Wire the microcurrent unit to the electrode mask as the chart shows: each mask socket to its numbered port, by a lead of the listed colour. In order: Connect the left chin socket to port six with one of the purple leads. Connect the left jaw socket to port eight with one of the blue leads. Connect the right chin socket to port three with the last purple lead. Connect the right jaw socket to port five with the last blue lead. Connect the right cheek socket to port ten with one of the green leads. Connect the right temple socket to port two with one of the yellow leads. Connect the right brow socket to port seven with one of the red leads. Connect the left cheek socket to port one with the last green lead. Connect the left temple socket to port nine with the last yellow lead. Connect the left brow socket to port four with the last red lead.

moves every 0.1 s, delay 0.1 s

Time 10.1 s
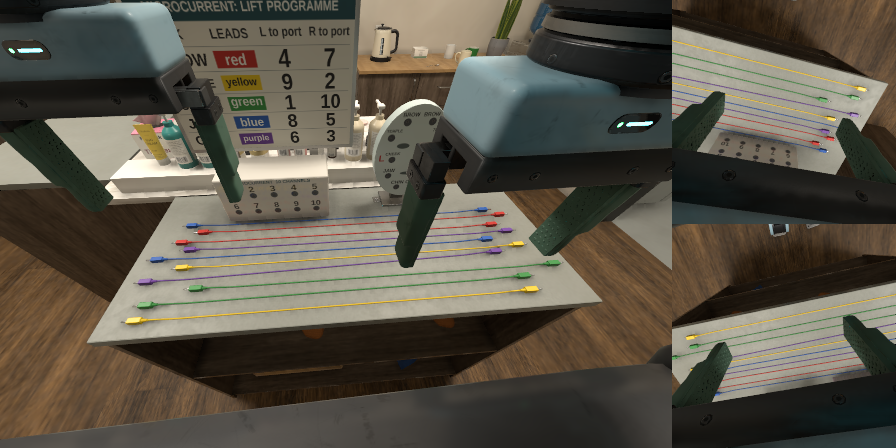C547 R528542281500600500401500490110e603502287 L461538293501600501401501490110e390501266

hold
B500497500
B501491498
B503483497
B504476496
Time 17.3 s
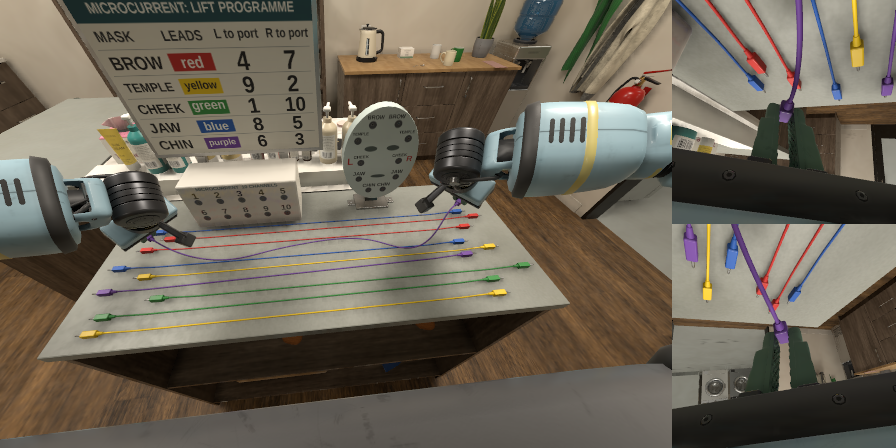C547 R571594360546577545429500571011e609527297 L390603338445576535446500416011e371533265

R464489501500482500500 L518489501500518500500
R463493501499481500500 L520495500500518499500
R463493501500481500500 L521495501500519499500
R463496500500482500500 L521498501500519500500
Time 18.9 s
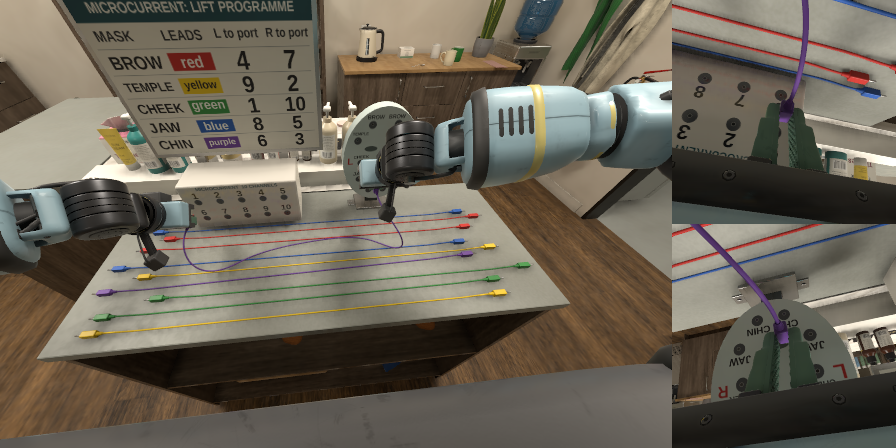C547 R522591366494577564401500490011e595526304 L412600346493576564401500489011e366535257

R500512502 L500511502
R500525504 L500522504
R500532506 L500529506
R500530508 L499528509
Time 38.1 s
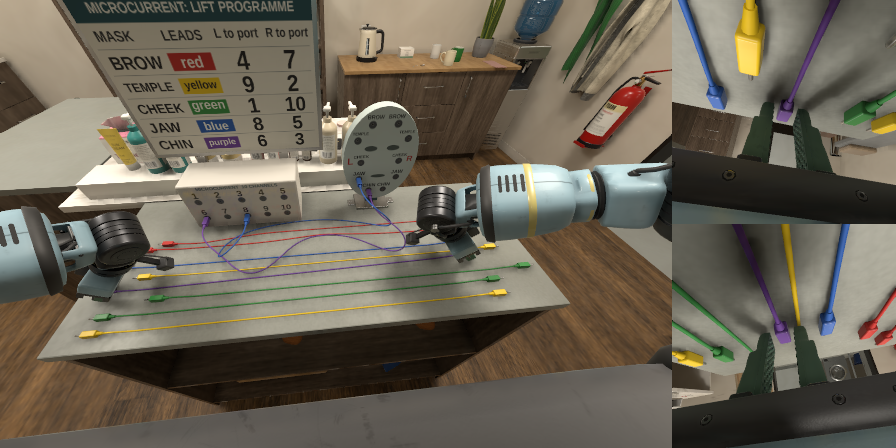C547 R582622339564576509486500599011e606544300 L369622311436576492512500401021e365546258

hold
hold
hold
hold
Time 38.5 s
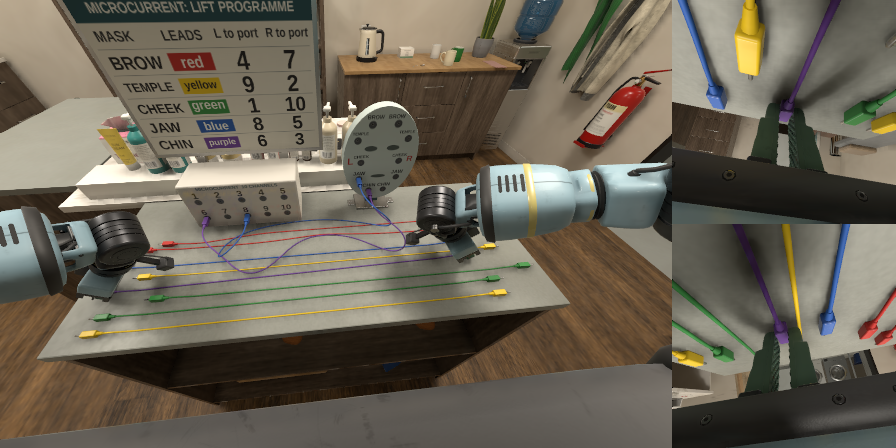C547 R582622339564576509485500599011e606544301 L369622311436576492512500401011e365546258

hold
R499495501500499500500 L502493502500501500500
R498489502500497500500 L505485504500503500500
R496483504500492500500 L509476506500508500500
R494478505500487500500 L511470508500514500500
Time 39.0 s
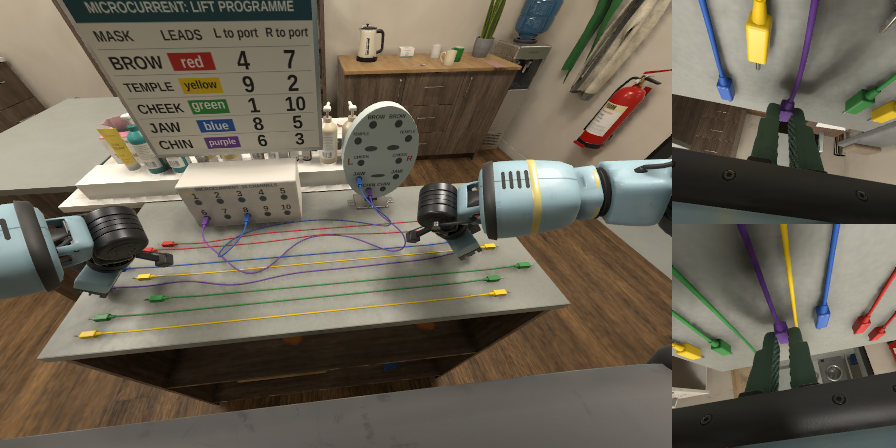C547 R581618340563576513480500598011e607541300 L371616313436576496506500400011e365544257

R492474506500484500500 L515467510501517500500e497485493
R491473507500482500500 L518469511500518500500e500484497
R489474509500482500500 L521471512500518500500
R486475510500482500500 L525474514500519500500
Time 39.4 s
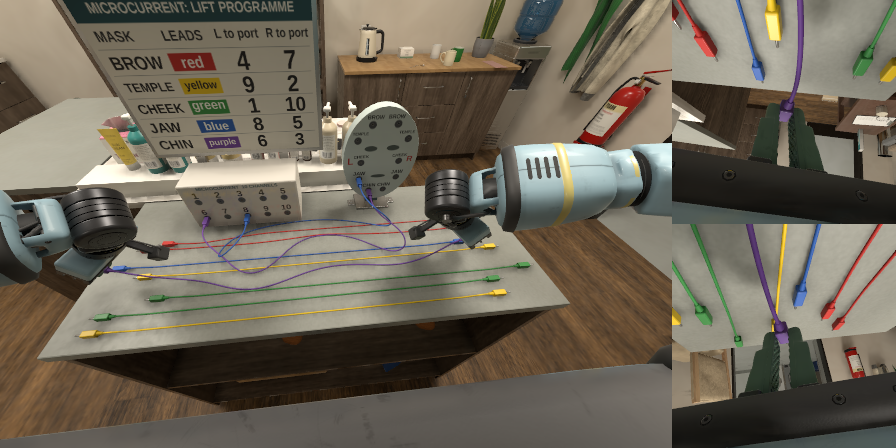C547 R577607343557577529455500589011e610534297 L379602318437576514480501402011e364538255

R483477510500482499500e500485497 L528478514500519500500
R480479511500482500500e496486499 L530480515500518500500
R477481512500482500500e495487500 L532481515500518500500
R476484513500482500500 L533482515500519500500
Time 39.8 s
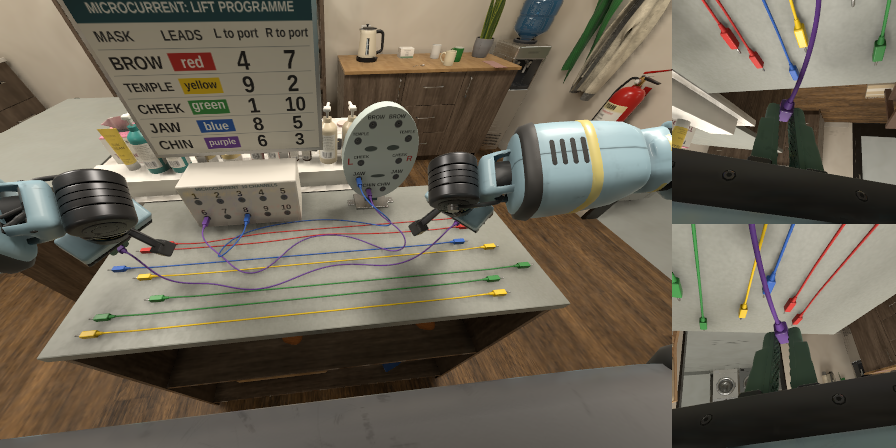C547 R568597348548577543433500574011e609528296 L392593324443576530453500412011e367533258

R474487513500482500500 L534485515500519500500
R473489513500482500500 L534488515500518500500e508490510
R472492513500482500500 L535491516500518499500e511490512
R472495513500483500500 L537494516500519499500e512493513
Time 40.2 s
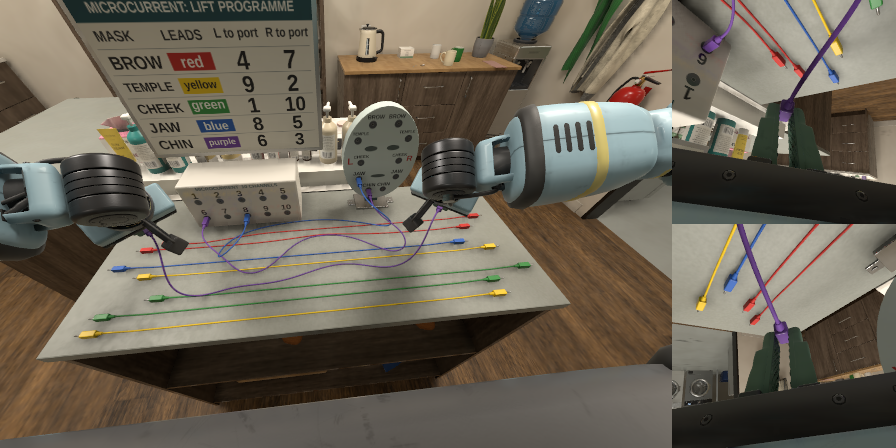C547 R557592353535577554415501553011e606526298 L407587331454576545430500428011e371529262

R471497514501482500500 L537497516500519500500e511495513
R471499514501482501500 L537499515500518500500e512497514
R473500514500482500500 L537500515500518500500e512499514
R475500515500482500500 L537500516500519500500e512498513
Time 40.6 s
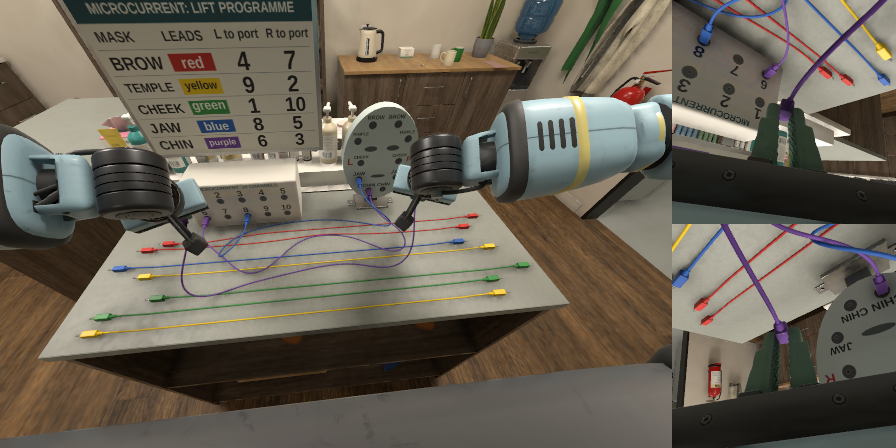C547 R544592360519576562404501529011e602525300 L424587338468576556413500450011e376528269

R479502516500482500500 L533501519500519499500
R481501518500482500500 L528500522500519499500
R484502517500482500500 L522502523500519500500
R487501516500483501500 L515503523501517500500
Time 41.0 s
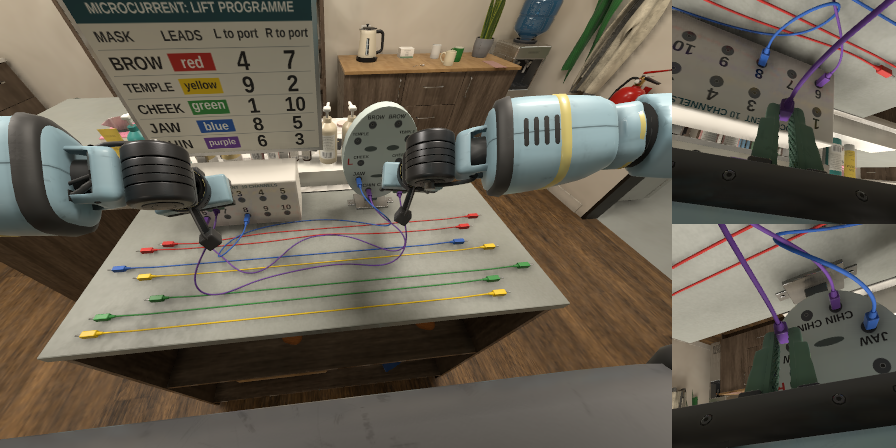C547 R536593367502577564400501502011e601527301 L436587347485576563403499477011e380529273

R491501512500488501500 L510502519501512499500
R494501508500493500500 L506501514500507499500
L503501507
L500501502500501500500e501497500
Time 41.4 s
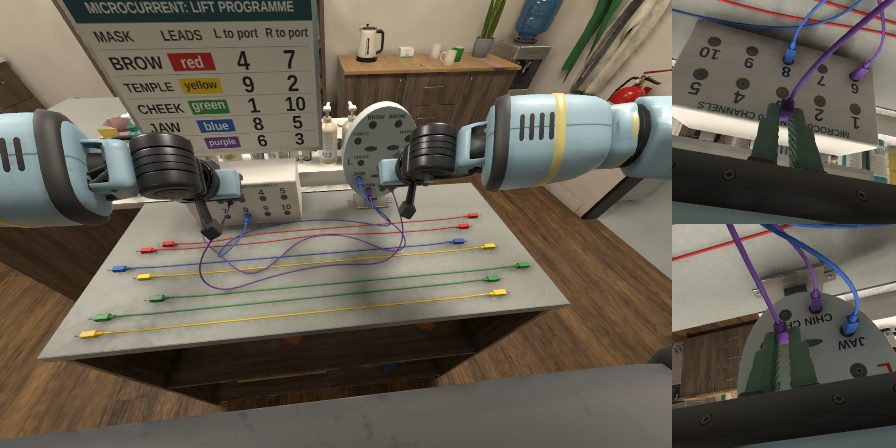C547 R533593370494577564401501489011e602528301 L439588353493576564401500489011e380530274

R500500500
L500499500
hold
R500507501 L500507500
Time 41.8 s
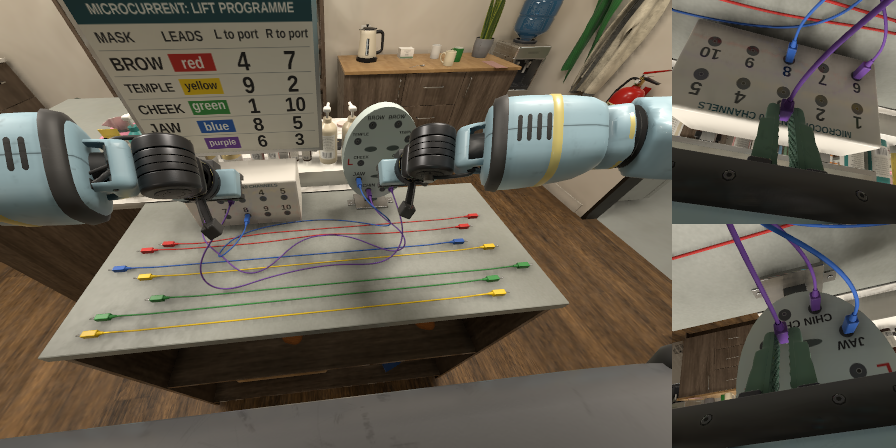C547 R533593371494577564401501489011e601528301 L439588354493576564401500489011e381530274

R500518501 L500518501
R500526503 L500526503
R499528505 L499527506
R499522508 L499520509
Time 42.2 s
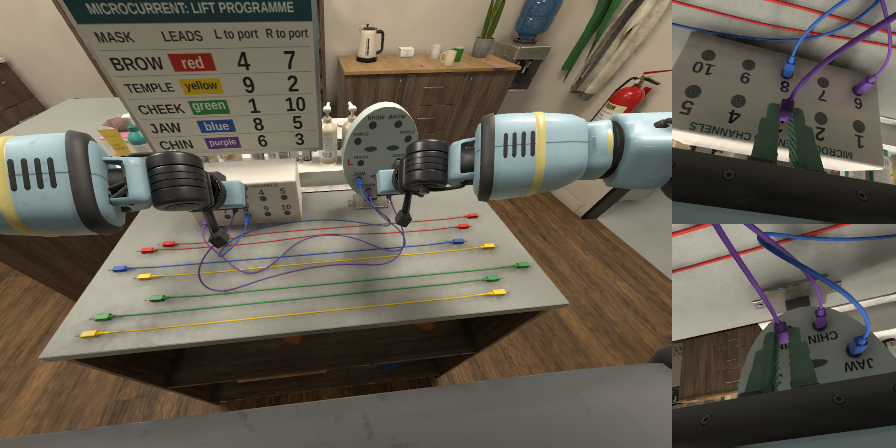C547 R533603372494577564401501489011e600533303 L439598355493576564401500489011e381535276

R499510511 L499509511
R499502512e494499503 L499502511e505498504
R499500511e493497503 L499500511
R499500510 L499500511
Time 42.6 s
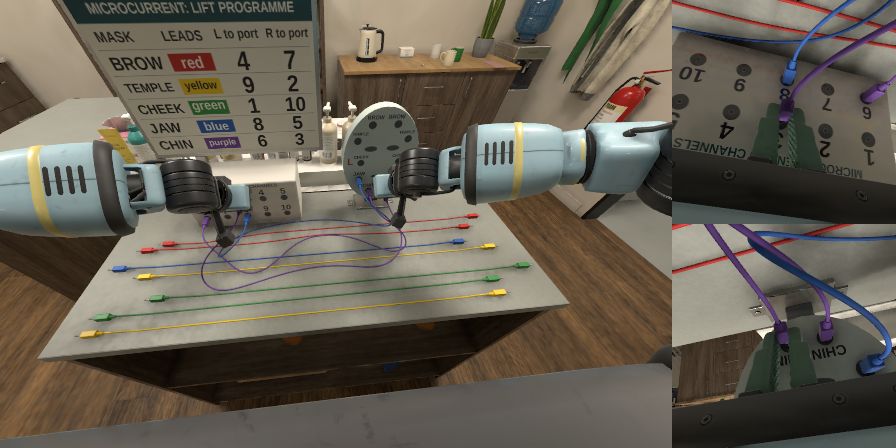C547 R532606376494577564401501489011e597534305 L438600360493576564401500489011e383535279

R499499512 L499500511
R499500514 L499501513
R499500515 L499501514
R499500514 L499501513
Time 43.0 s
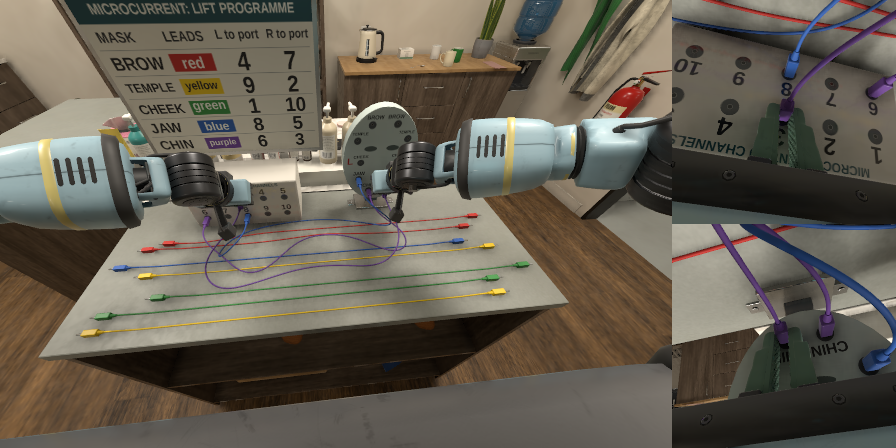C547 R532606380494578563401501489011e594535307 L438600363493577563401500489011e385536281

L499501512
hold
hold
R500500504 L500500503
R500500499 L500500498
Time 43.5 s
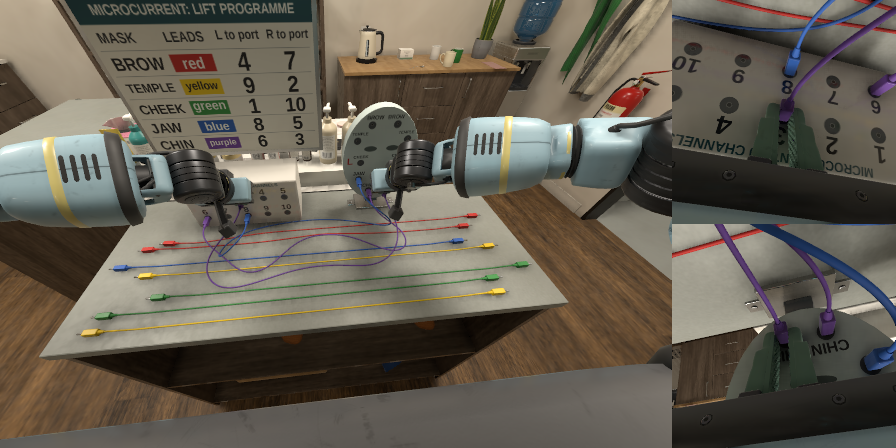C547 R532605380494577563401501489011e595535306 L438600363493577564401500489011e385536280

R500500498 L501500497
hold
hold
R500500500500500500510 L501499499500500500510
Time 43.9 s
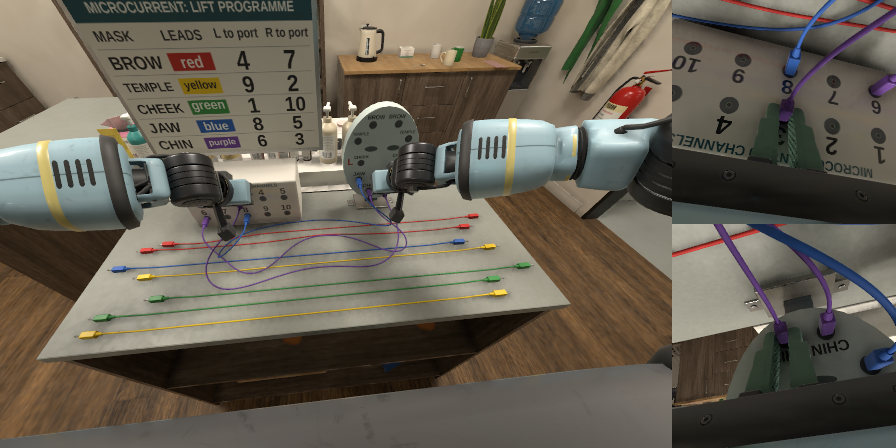C547 R532605379494577564401501489011e596535305 L438600362493576565401500489011e384536279

hold
hold
R500500498 L500499498
R501497496 L500496494
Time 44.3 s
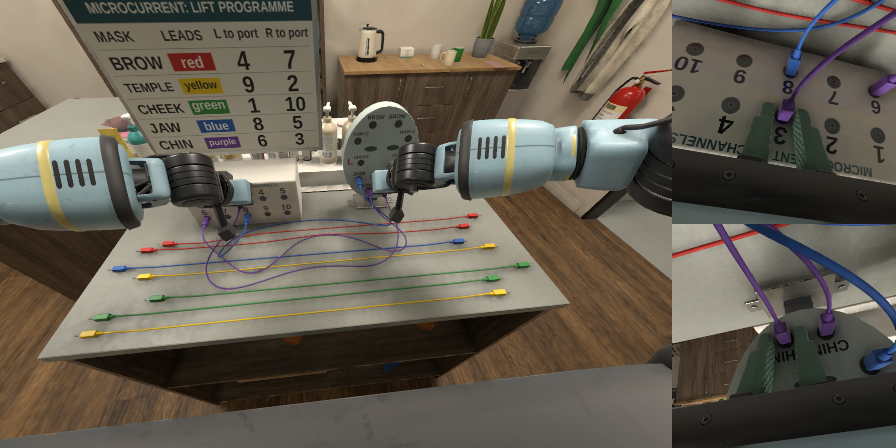C547 R532606379494577564401501489021e596535305 L438599362493576565401500489021e384536279

R501494493 L500491489
R501490489500503500500 L500486484500497500500e497489495
R503487485500507500500 L499484479499493500500
R505486484500512500500 L494484476499488500500
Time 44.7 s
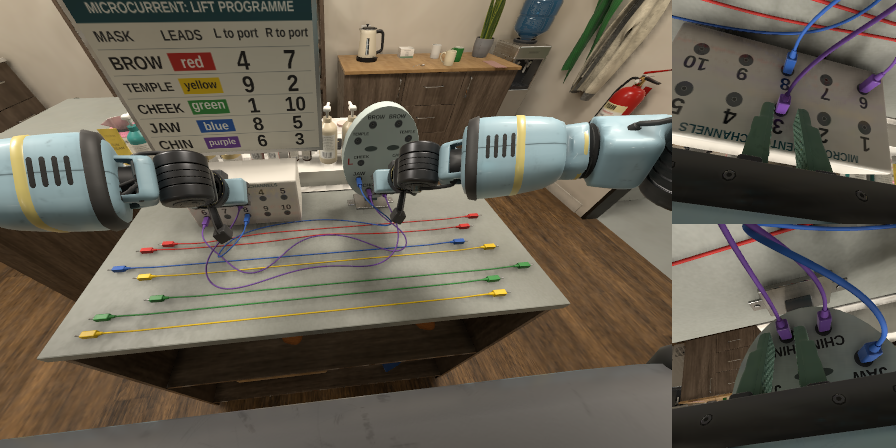C547 R533601374497577564400501494021e598532304 L438594355490576564401500484021e382532277

R507487483500516500500 L486487474500484500500
R509490480500519500500 L477493475500481500500
R512492479500519500500 L471498478500481500500e492497491
R517495480500519500500 L467502483500481500500e492498491
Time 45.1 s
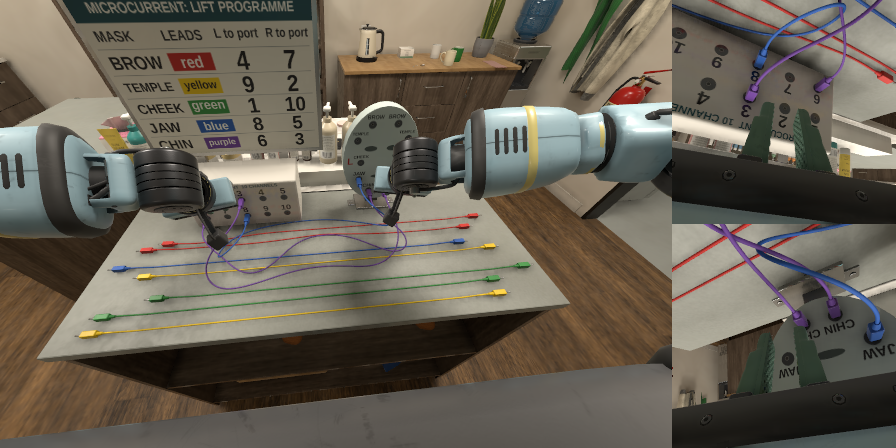C547 R537597366513576563402500520021e597529303 L429590344474576559409501459021e379530273

R522499482500519500500 L465505487499481500500
R526503485500519500500 L464507489499481501500
R527505489500519500500e503499498 L464507491500481501500
R527507490499519500500 L463508492500481500500
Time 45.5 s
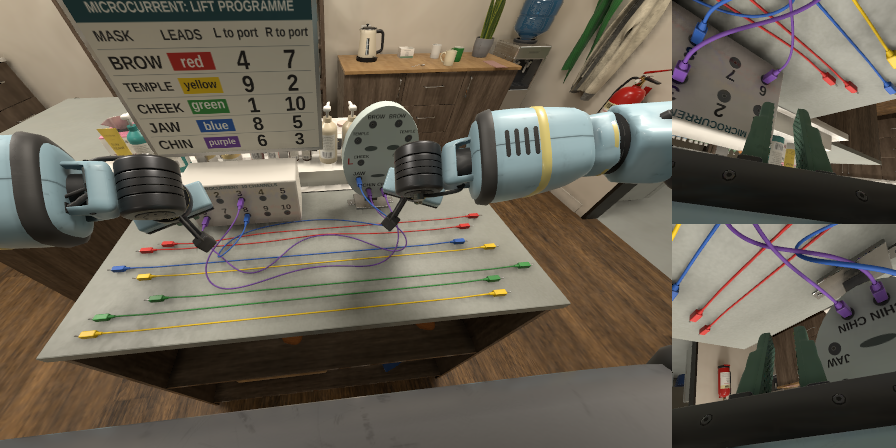C547 R547597360530576557412500547021e599529303 L414593339458576549424500435021e375532269

R527507491500519500500 L463508491500481500500
R528510492500519500500 L464510490499481500500
R528508493500519500500 L465510491500481500500e495506495
R527509492499519500500 L466511492500481501500e495504495
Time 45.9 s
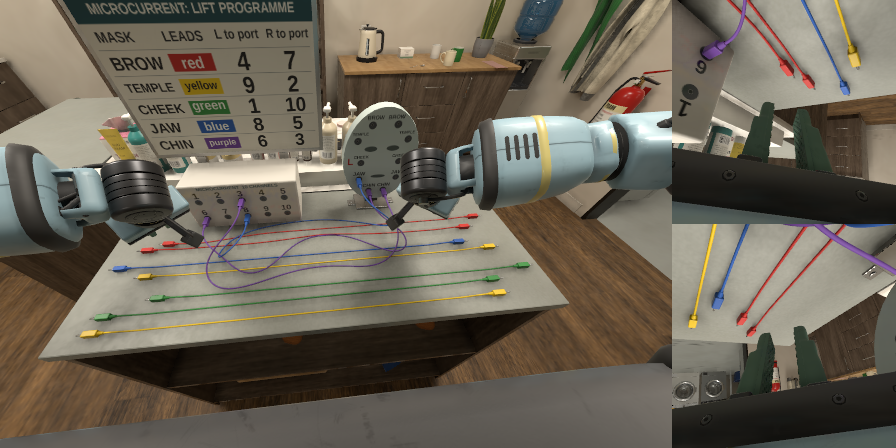C547 R559601356545576546429499570021e601531302 L398597335447577535445501416021e372535266

R526511492499519500500 L466512491500481501500e496506496
R524512492500519500500 L467513491500481500500e496507496
R523515492500519499500 L468516491500481500500e496509497
R522514493500518499500 L469516491500482500500e498509499
